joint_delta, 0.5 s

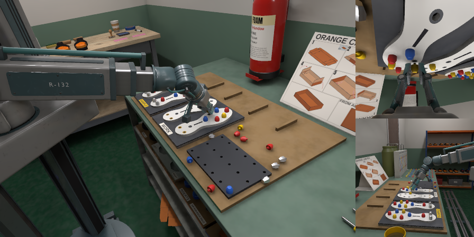R joints -44 76 34 32 29 -51 -54, 430 489 65, 6 59 -81, -100 10 0, 17. Torso joints 706. Base. Camera 740 -208 525, -46 70 -54, 87 47 -12

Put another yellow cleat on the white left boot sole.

R500492501501503507495483 B500500500
